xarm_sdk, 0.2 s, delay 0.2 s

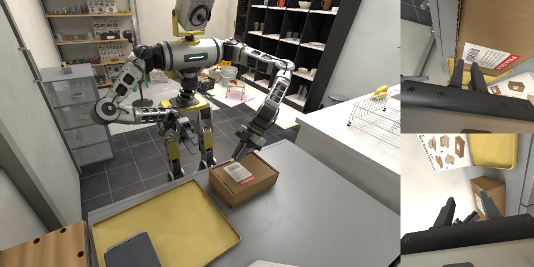R 386 -149 943, 96 4 -26, -26 -1 -97, 50. L 488 -6 913, 3 -56 -83, 100 4 1, 16. Base. Camera 949 -432 1451, -72 40 -57, 47 88 2
right.set_servo_cartesian([386.4, -149.5, 943.5, -105.1, -0.1, -87.4])
right.set_gripper_position(389)
left.set_servo_cartesian([488.0, -6.1, 913.1, 179.5, 34.0, 92.3])
left.set_gripper_position(121)
base.move(0.0, 0.0, 0.0)

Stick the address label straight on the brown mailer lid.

right.set_servo_cartesian([386.4, -149.6, 943.6, -105.1, -0.1, -87.4])
left.set_servo_cartesian([478.5, 78.5, 955.9, 179.8, 33.6, 92.1])
left.set_gripper_position(384)
base.move(-0.1, 0.0, 0.0)
